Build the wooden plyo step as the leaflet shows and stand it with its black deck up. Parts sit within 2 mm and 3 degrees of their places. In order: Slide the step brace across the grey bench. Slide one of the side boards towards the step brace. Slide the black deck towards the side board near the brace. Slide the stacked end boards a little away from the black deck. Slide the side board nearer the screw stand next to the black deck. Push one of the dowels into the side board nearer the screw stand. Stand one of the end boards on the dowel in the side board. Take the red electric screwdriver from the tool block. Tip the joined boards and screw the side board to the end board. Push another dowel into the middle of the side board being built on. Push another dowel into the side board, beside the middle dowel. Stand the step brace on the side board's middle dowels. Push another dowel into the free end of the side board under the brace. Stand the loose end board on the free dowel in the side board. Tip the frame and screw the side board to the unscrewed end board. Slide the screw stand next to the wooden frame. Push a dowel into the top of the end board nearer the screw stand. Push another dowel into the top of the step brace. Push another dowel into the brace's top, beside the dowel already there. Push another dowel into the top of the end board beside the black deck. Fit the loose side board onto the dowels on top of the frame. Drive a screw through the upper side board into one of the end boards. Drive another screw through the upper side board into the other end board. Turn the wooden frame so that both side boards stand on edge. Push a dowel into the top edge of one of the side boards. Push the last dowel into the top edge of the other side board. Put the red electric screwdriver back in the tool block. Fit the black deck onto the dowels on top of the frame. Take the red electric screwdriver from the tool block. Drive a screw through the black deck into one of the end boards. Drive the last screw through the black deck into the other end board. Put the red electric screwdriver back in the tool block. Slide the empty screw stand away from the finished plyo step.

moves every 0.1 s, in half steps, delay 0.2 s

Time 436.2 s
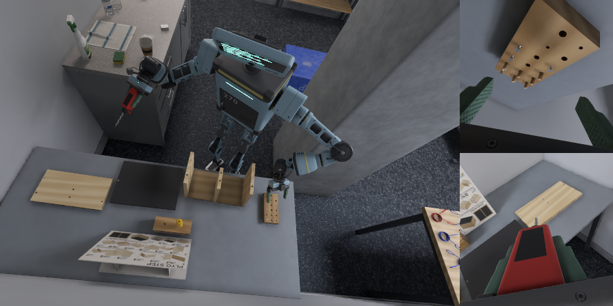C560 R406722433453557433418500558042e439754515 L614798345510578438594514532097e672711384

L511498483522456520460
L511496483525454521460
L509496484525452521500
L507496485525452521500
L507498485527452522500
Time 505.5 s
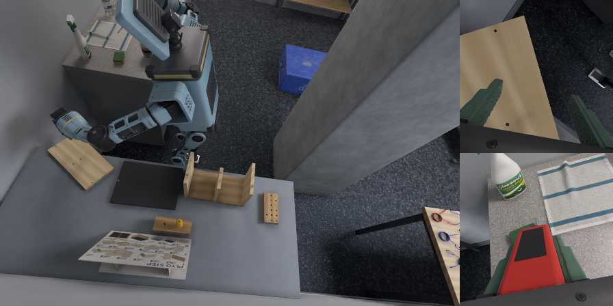C560 R372717592434575505508500600042e463712629 L322802432494598516591499541069e389729384

L476520597550470516500e514542513
L477514587548468513500e517542509
L479512579549466511500e521546510
L481512568547464509500
L479504557547462509500
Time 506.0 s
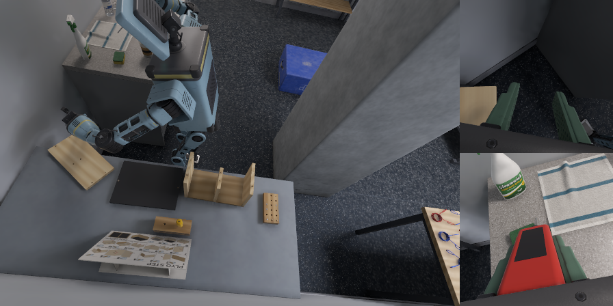C560 R372717592434575505508500600042e464712629 L316807455474583549578488561044e392739387

L483506546547462509500
L485506536546462507500
L487506526546460507500
L490506519544460506500
L496506511542460504500
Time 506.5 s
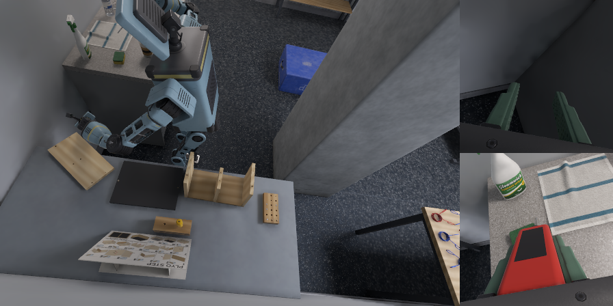C560 R372717592434575505508500600042e463712629 L310808469444551565551459576044e401755391

L497502506542460504500
L500504500542462504500
L504506491542460504500
L507504483542456504500
L511506476542456504500
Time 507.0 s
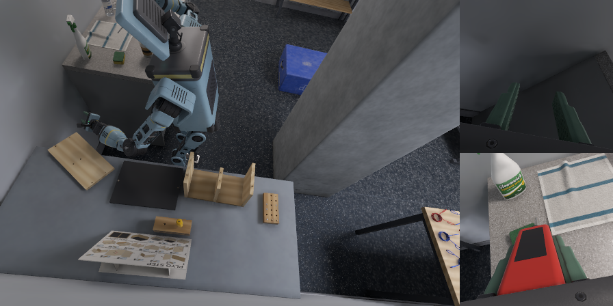C560 R372717592434575505508500600042e463712629 L309809469422527557527433569044e412768398

L515506466540456505500
L520506461540456505500
L525510454538454505500
L528508448536454505500
L537512442536452505500
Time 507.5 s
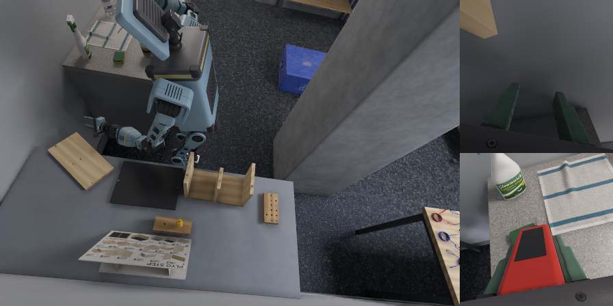C560 R372717592434575505508500600042e463712629 L314812458402506521503409542044e433782415

L543514435533450506500
L552518430531450508500
L558518428529448509500
L569518427526448511500
L570518430522450510500
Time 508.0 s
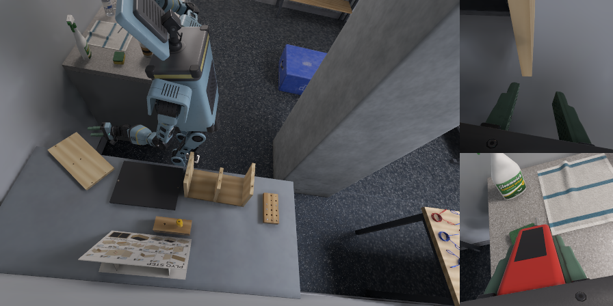C560 R372717592434575505508500600042e463712629 L328817439403501475496401512044e445785425

L535514442513464507500
L496506458506482503500
L482500476
L491502492500498500500
L498498500
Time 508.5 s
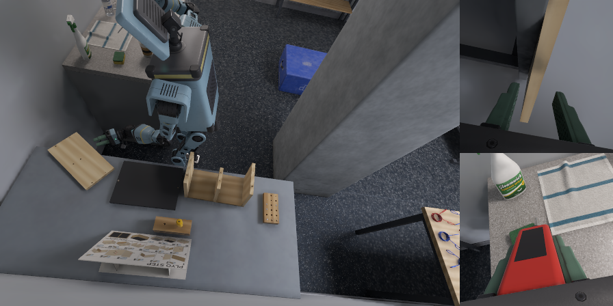C560 R371717592434575505508500600042e463712629 L335820425414500449500400500044e447785429

hold
L500500500
L485502491
L469500480502498500500
L459500472
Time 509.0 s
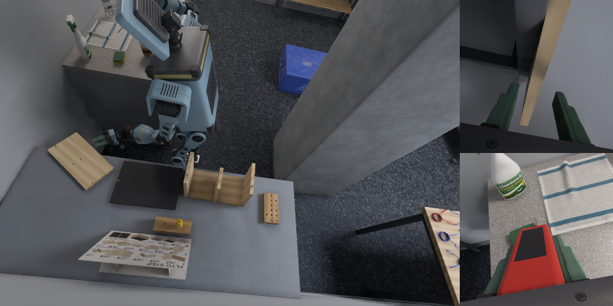C560 R372717592434575505508500600042e463712629 L335820425414500449500400500044e446785430

L453500471
L451500468
L455500471
L464500477
L475500483
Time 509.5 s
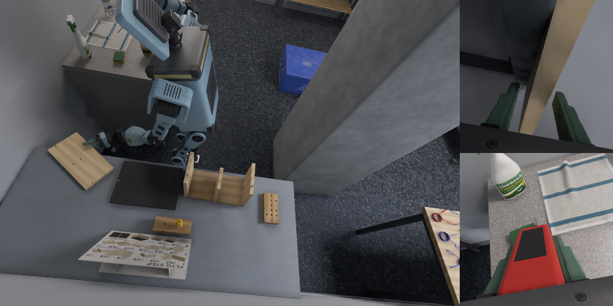C560 R372717592434575505508500600042e463712629 L321820417414500448500400499044e432781427

L485500491
hold
hold
hold
hold
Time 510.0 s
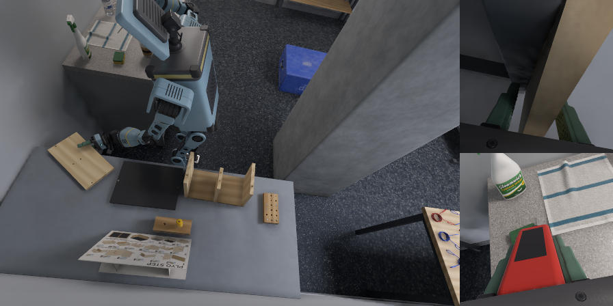C560 R372717592434575505508500600042e463712629 L318820415414500448500400499044e428780426

hold
L500498500
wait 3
L500500500500500500460
L500500500500500500460
L500500500500500500460
hold
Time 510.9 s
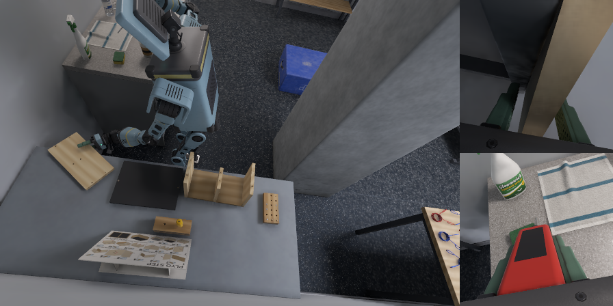C560 R372717592434575505508500600042e463712629 L318820415414500448500400499040e428780426

hold
L500496500498500502500
L500490500
L500478500
L500464500
L500454502
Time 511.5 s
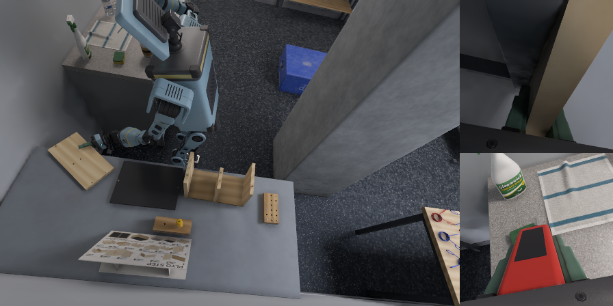C560 R371717592434575505508500600042e463712629 L318820415414501448500400498018e430781426

L502448502
L502452502
L502466500
L500482498
hold
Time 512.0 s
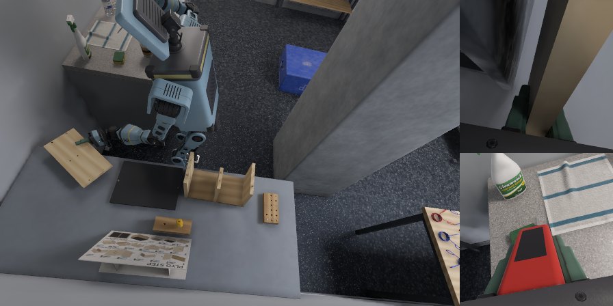C560 R371717592434575506508500600042e463712629 L318808415414501448500400498018e436782428

hold
hold
L507474503498500498500
L515450505501500496500
L524426504505498497500e541506522
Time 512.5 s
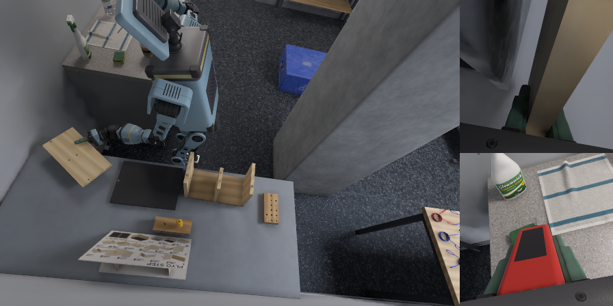C560 R371717592434575506508500600042e463712629 L318806415414502449499400497018e437783429

L528414503509496498500e536508503
L528406505511498496500e528506493
L528406505513500496500e517506485
L526400505516498501500e506502491
L528406503522496502500e496500489
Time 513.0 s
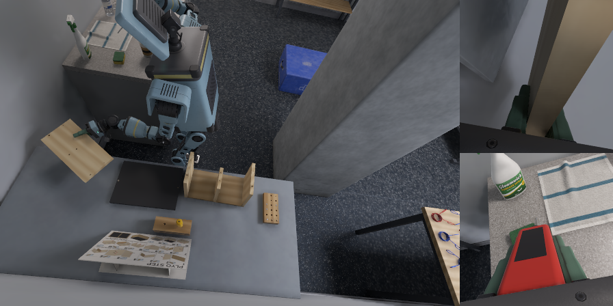C560 R371717592434575505508500600042e463712629 L325784416416513448495402483018e446785431

L526408503529492508500e487498495
L524414502536488513500e477496504
L520434504541484518500e473494503
L514444503541482522500e475494505
L513454498538480524500e480492519
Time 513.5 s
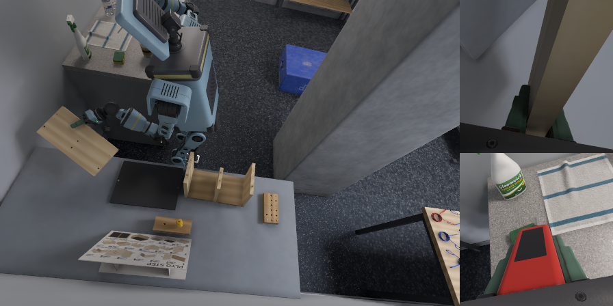C560 R371717592434575505508500600042e463712629 L331763417419524447504412453018e444784431

L513456498538480525500e479492514
L512460500536478527500e473494501
L513462498535476529500e473492503
L511468498533474529500e475492503
L509468498529472532500e475490503
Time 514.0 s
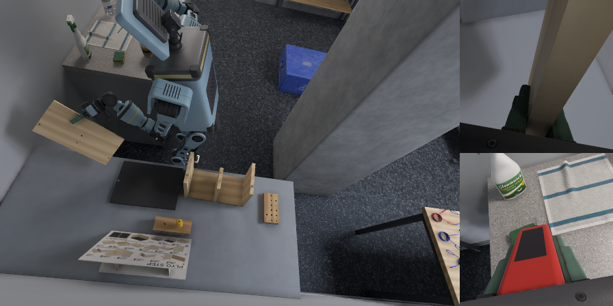C560 R371717592434575505508500600042e463712629 L335752417425528440539446426018e436782436

L507474497527472531500e480490510
L507476497526474533500e475490503
L506478499526474533500e475490505
L505482497526472533500e477488516
L504478499526472535500e468484506
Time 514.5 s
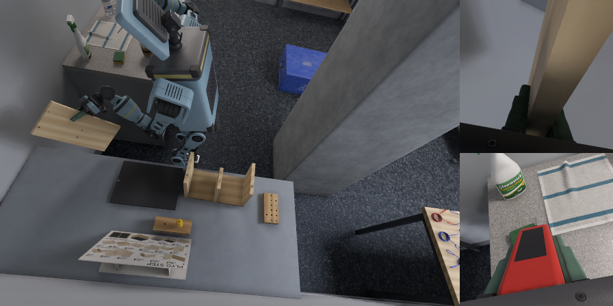C560 R371717592434575505508500600042e463712629 L337746416435525428571485431018e430779438

L504478499526470535500e466482506
L505476497526470535500e470480519
L505476497528472536500e471480523
L504476499526474537500e467482502
L506474499523474541500e468482496
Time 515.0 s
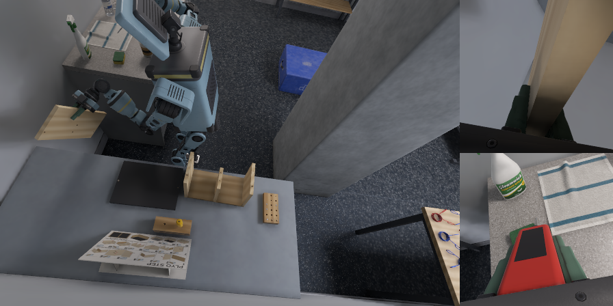C560 R371717592434575506508500600042e463712629 L337740416450526417586528457018e421774442

L505474497520474545500e477484506
L504476499518476546500e481484513
L504476501515478548500e484488511
L504474501513480549500e486488508
L504476501509484551500e490494500
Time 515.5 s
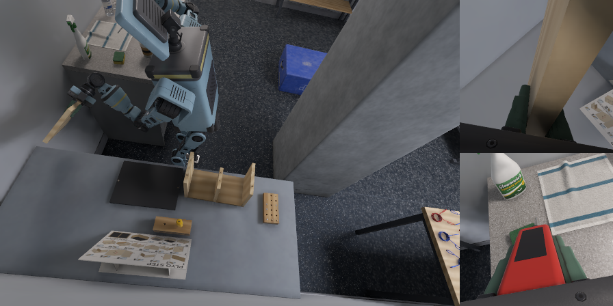C560 R371717592434575506508500600042e463712629 L338735415461524411576564484018e416770443

L504472499506486554500e493496495
L502476498504488556500e496500491
L502474500502490555500e494500487
L502476500500494555500
L502476500498496555500
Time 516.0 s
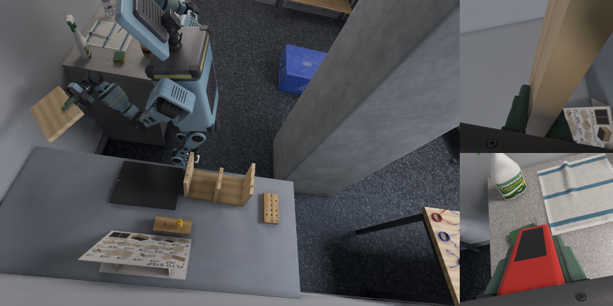C560 R371717592434575506508500600042e463712629 L339728415466511406534594499018e413769442

L502482500500496545500
L502486500500498533500
L502490500499500518500
L502494500499500508500
hold
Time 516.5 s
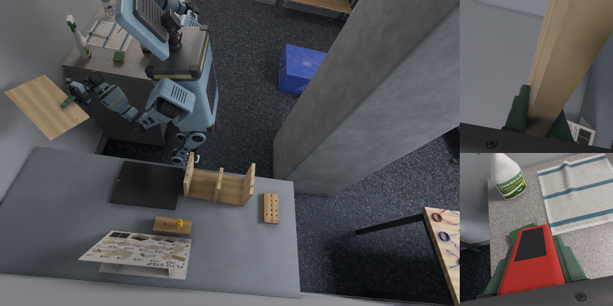C560 R371717592434575505508500600042e463712629 L339725415468500405501600499018e412769440

L502496500501500506500
hold
hold
L502496498499498506500
hold
L500496500 B499500502
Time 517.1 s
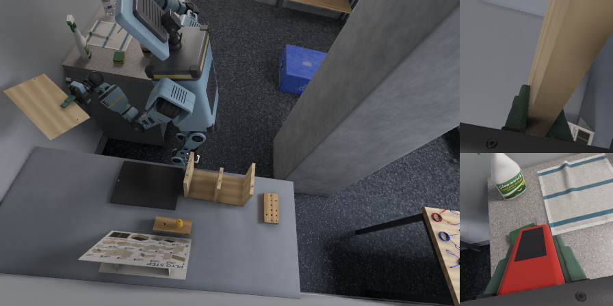C560 R371717592434575505508500600042e463712629 L339724415468500405500600499018e413769440

B498500507
B496499515
B493499523
B490499530
B488498537
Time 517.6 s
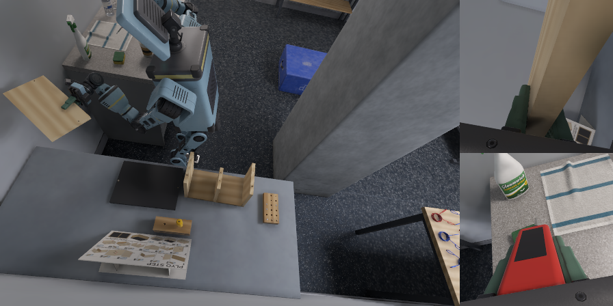C560 R369717589434575503505500600042e459712629 L342725411472499404500600499018e416769437

L504496499500500506500 B487497544
B485497551
B483497557
B481496563
B480496568
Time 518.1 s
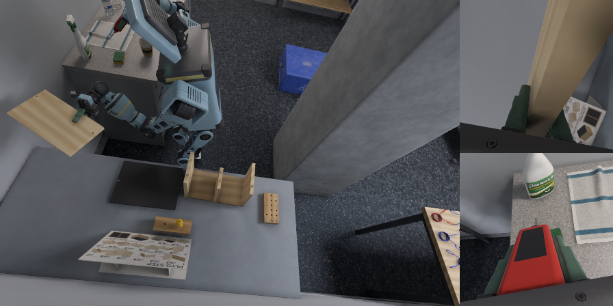C560 R361717575434575494491500600042e446712627 L360725394486500401499600500018e428769431

B479496571
B478496574
B477495577
B476495579
B475495581
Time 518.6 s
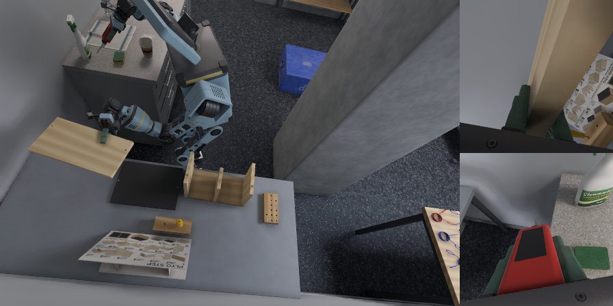C560 R352717541438575475462500593042e415712614 L404725368515500401500600500018e461769424

B475495582
B476494582
L498496501498500504500 B476494581
B476495578
L499494503 B477496575
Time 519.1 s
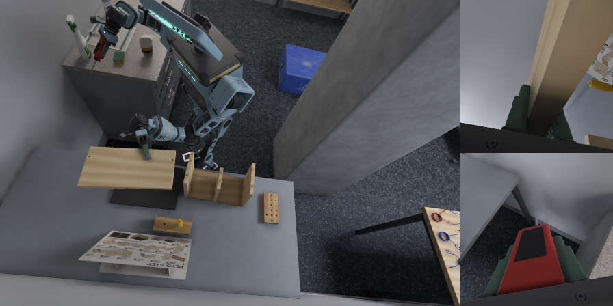C560 R354717505449575457435500576042e390712594 L456725356545500411500600500018e493769427

B479496572
B480496569
B480496565
B481496561
L501496504497500503500 B484497554
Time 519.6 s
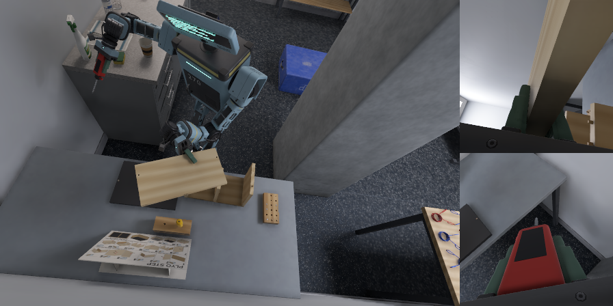C560 R363717476462575446418500557042e377712574 L500724359566500425499600500018e515769435

B486497548
B488498541
B489498535
B491499528
B494499520
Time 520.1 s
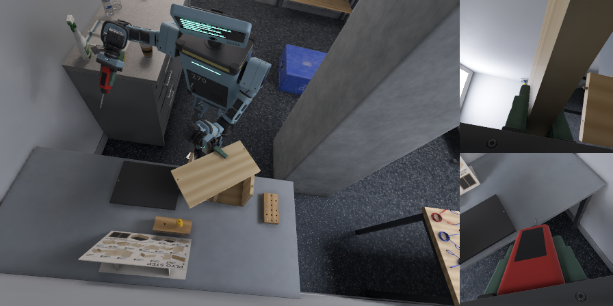C560 R376717455475575439408500538042e369712553 L535725370581501441499600500018e534769448

B497499512
hold
hold
hold
L502496502494500498500
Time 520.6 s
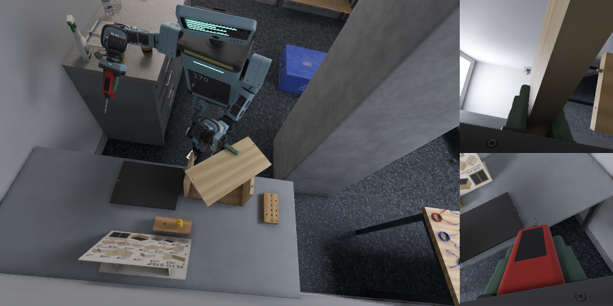C560 R380717450478575437406500533042e368712548 L543725373584501446499600500018e537769451

hold
hold
hold
L502508500496512502500
L504520500496522500500
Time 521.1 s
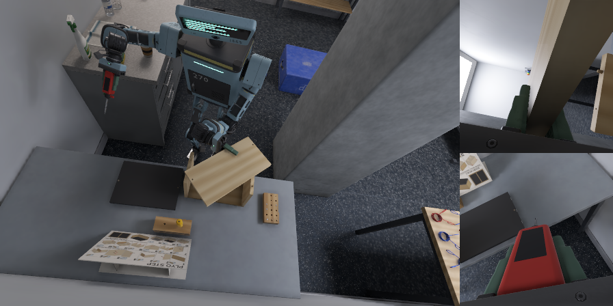C560 R380717450478575437406500533042e368712548 L543725373584500446500600500018e538769451

L508526499496528500500
L510528497496530500500
L508530497496530500500
L506530500498530500500
L506530500498528502500
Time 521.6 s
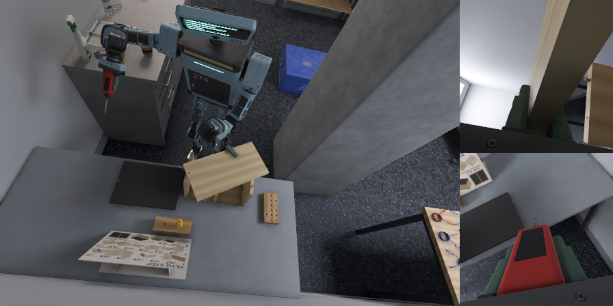C560 R380717450478575437406500533042e368712548 L545731373570500429499600500018e546776458

L506530500496528502500
L506530500496530502500e568518529
L506532502498532502500e574514531
L506538502498530502500e573508533
L506542502496526502500
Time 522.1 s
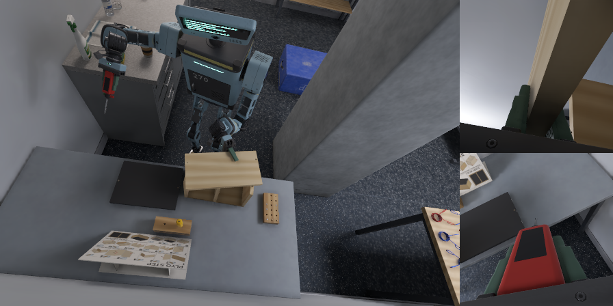C560 R380717450478575437406500533042e368712548 L546741372542501409500600501018e567784471

L504544502498516502500
L502536502498506504500
L500518500
L500504500498500504500
hold
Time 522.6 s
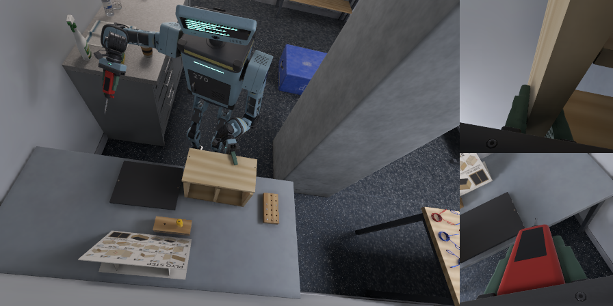C560 R380717450478575437406500533042e368712548 L547752372525501403500600501018e579785478

hold
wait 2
L500494502
L500492502
hold
hold
